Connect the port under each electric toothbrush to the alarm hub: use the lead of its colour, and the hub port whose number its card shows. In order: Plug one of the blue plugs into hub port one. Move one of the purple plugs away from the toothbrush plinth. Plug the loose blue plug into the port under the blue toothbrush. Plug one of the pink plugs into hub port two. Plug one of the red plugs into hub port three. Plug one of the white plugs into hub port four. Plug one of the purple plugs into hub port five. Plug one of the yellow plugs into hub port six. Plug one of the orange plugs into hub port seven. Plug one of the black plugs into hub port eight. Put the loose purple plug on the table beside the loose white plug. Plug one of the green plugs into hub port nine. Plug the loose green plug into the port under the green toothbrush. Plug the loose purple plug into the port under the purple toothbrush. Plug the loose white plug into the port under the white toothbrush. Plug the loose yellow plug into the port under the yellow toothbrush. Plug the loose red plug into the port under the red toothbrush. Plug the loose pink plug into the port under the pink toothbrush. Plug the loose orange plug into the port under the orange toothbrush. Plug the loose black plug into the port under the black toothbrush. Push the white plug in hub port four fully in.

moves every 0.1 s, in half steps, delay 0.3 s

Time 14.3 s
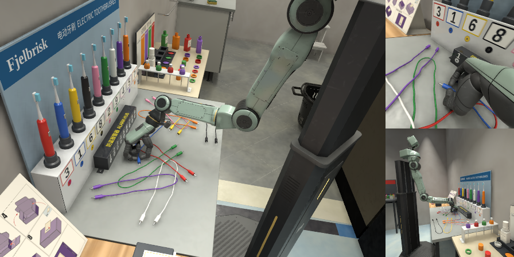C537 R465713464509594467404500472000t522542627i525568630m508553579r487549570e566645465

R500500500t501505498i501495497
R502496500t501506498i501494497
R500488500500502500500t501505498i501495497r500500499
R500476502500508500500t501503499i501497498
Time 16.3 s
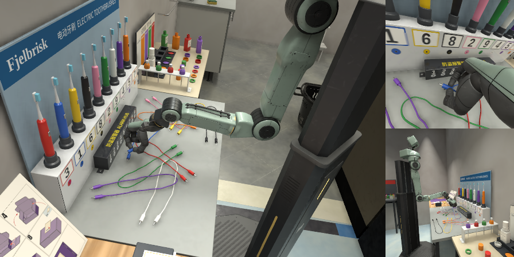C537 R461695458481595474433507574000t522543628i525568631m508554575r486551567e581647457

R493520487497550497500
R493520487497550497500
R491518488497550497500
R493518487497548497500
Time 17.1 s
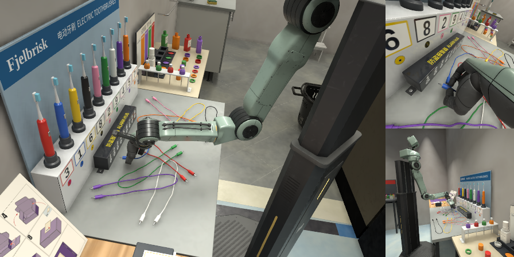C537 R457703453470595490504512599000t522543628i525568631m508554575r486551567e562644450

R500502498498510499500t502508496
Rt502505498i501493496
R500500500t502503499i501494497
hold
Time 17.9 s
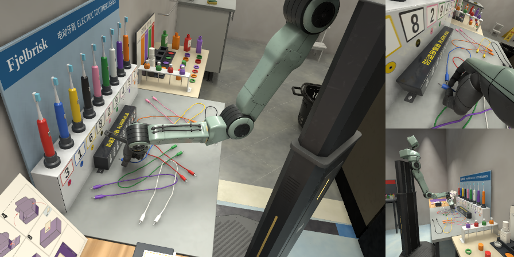C537 R456705452469595494524514596000t523542629i525567631m508554575r486551567e553641447

R485508497500490502500
R483510498500490502500
R483508498501490504500
R484504500
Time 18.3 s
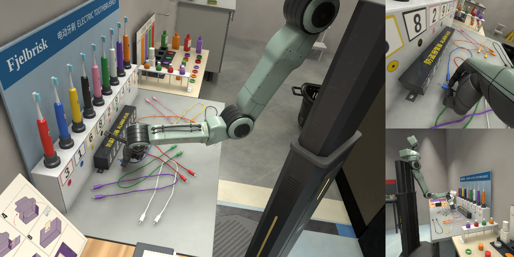C537 R454706452469595493520514597000t523542629i525567631m508554575r486551567e553641447

R482500502500498500500
R482498502
R484500504
R486500503
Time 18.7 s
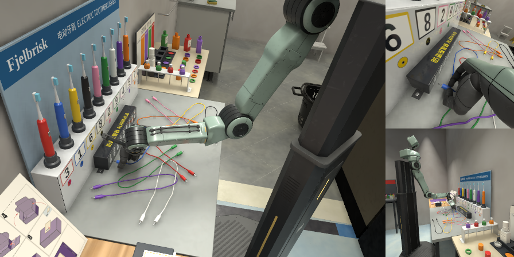C537 R451707452468594492516514598000t523542629i525567631m508554575r486551567e552641447

R486498501
R490500500t501505498i501494497
Rt501506497i501493496
Rt501507497
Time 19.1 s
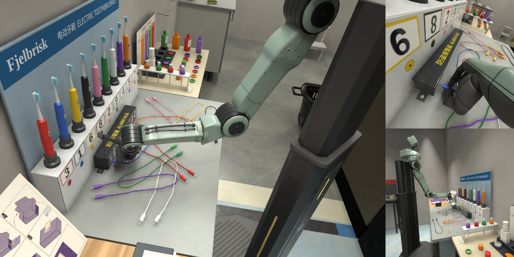C537 R448707452468594492515514598000t523542629i525567631m508554575r486551567e548639447

Rt501508496i502491495
Rt502512495i503488493m500500501r500500501
R494498499500506502500t503520489i504481487m500500502r500500502
R488498501500514502500t504526484i505475481
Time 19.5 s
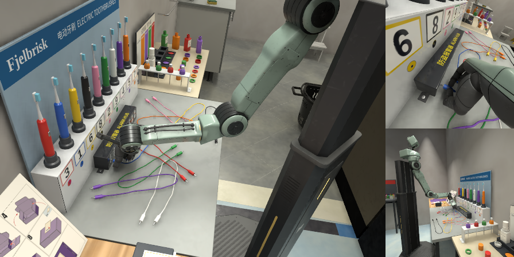C537 R447707452468594492515514598000t523542629i524567631m508554575r486551567e547639447

R481498498500516502500m501500500r501500500
R480500501500516502500t505527483i505474480m500500499r500500499
R480500503500512500500i506474480
R479496505
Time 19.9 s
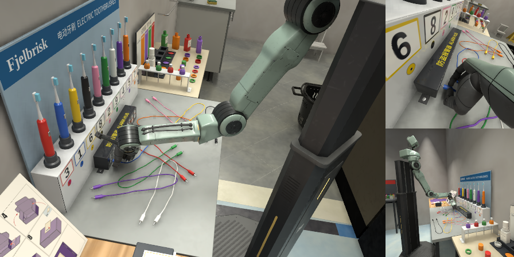C537 R446707453467594494522514597000t522543629i525568631m508554577r486551569e545638446

hold
hold
hold
hold
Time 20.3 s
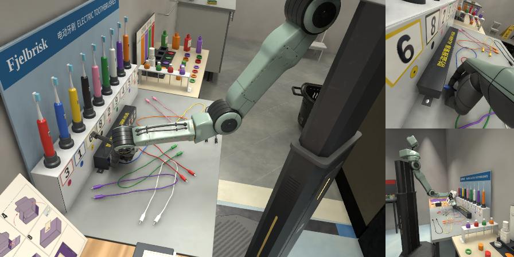C537 R444708453467594497528513595000t519544628i524568631m508554576r486551568e540635445

hold
hold
hold
hold
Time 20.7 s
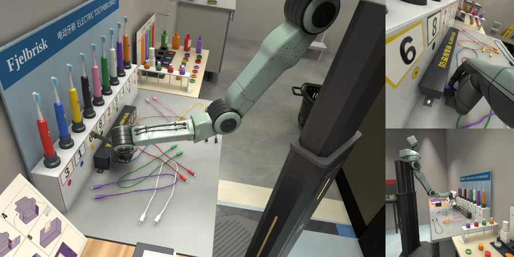C537 R444708453467594496528513595000t519544628i525568631m508554576r486551568e540635445

hold
hold
hold
hold
hold
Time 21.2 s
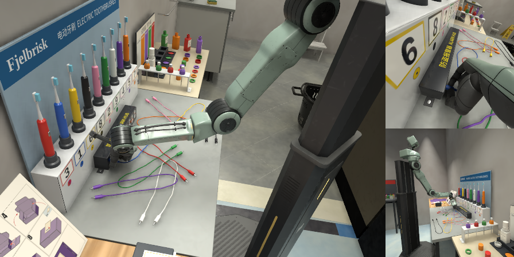C537 R443708453467594496528513595000t519544628i525568631m508554576r486551568e540635445

R488500503500494502500
R485502506500488502500
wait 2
R482500502500502500500
R478500503498504500500
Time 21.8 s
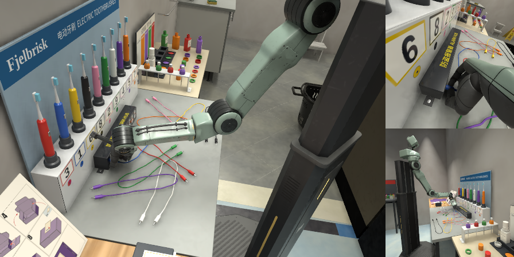C537 R443708453467594495523513596000t519544628i525568631m508554576r486551568e541636445

R478500503498504500500
hold
hold
R479498505500496500500
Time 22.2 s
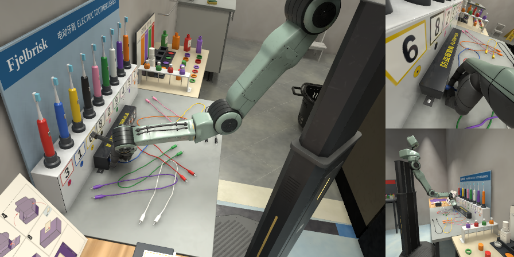C537 R443708453467594495524513596000t518544628i524568631m508554576r486551568e540635445

R477496506500492500500
R477500506
R477504506499496502500
R476502504
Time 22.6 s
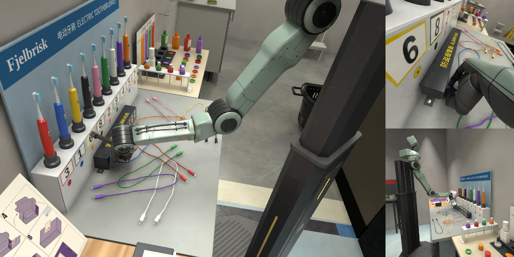C537 R443708453467594495524513596000t518544628i524568631m508554576r486551568e540635445

R478498503t508526484i506474481
R478498503500500500500
hold
hold
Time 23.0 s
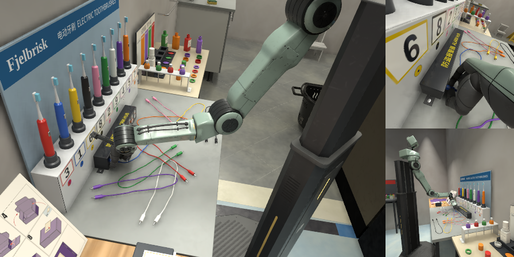C537 R443708453467594494521514597000t518544628i524568631m508554576r486551568e541636445

R476498504
R474498504499502502500
R472498505499504502500
R470498505
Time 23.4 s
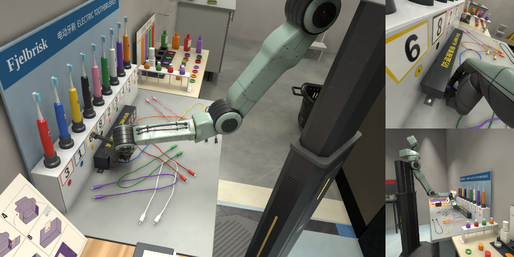C537 R443708453467594494521513597000t517544627i524568631m508554576r486551568e541636445

R472498505500500500500
hold
hold
hold
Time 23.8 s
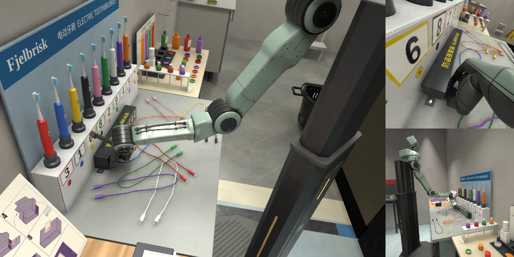C537 R442708453467594495523514596000t515545627i524568631m508554576r486551568e539635445

R481498505500494502500
R486498503500488502500
R490500502498484500500
R497498503498484500500
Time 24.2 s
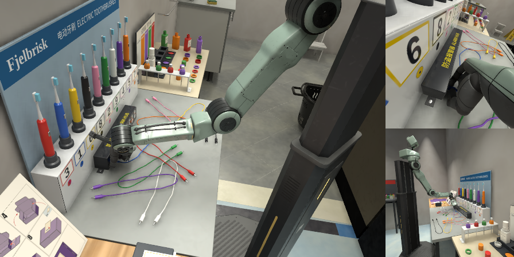C537 R442708453467594495523513596000t515545627i524568631m508554576r486551568e539635445

R496498501500488500500
hold
hold
R500498500
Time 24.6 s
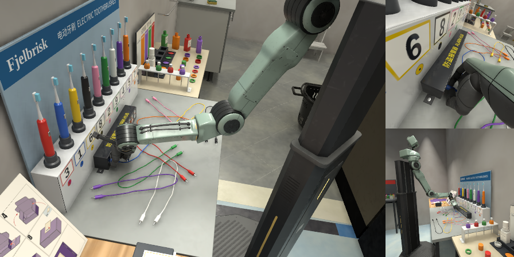C537 R443708453467594491513514598000t517544627i525567631m508554576r486551568e544637446

R504498499500496502500
R504498499
hold
R504500499500498500500
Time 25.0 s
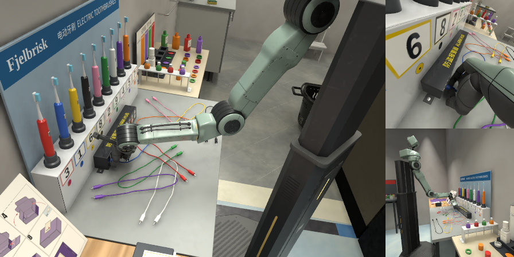C537 R443708453468594491512514598000t517544628i525568631m508554576r486551568e544638447

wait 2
Rt504514493i503485492
Rt499500500i500499500
Rt500499500i500501500
hold
Rt500500499i500500499
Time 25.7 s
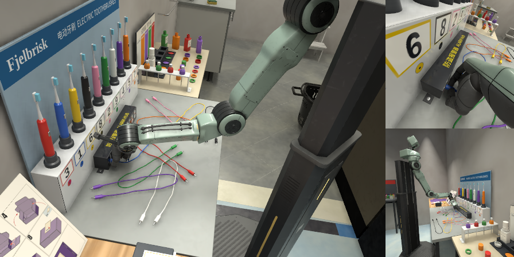C537 R443708453467594491511513598000t518544628i524568631m508554576r486551568e545638447

Rt500499499i500500499
Rt500495500i500505500m500500501r500500501
Rt502490502i499510499m500499506r500498505
Rt504491501i499509499m500498509r500499506
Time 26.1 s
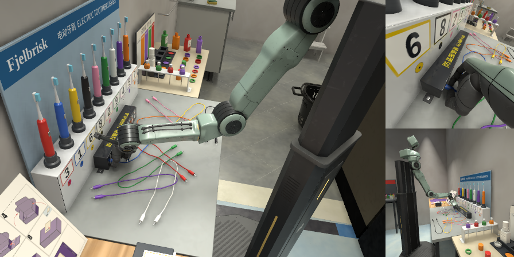C537 R443708453467594491510514599001t518542628i524570632m508554576r486551568e546638447

Rt503496500i499504499m500499509r500499507
Rt502501500m500500506r500499506
Rt501502500i500499500m500500504r501499505
R500498500500498500500
